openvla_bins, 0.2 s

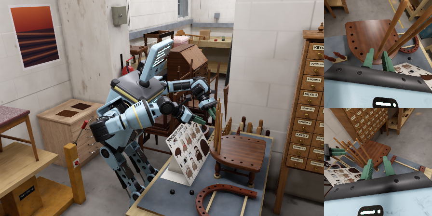R 192 63 1251, 85 36 39, 25 38 -89, 30. L 334 55 1568, 50 81 -30, -77 27 -58, 24. Base. Camera 1755, -2 -92 -39

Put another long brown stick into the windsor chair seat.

128 128 128 128 128 128 69 126 112 160 128 128 128 56 128 128 128
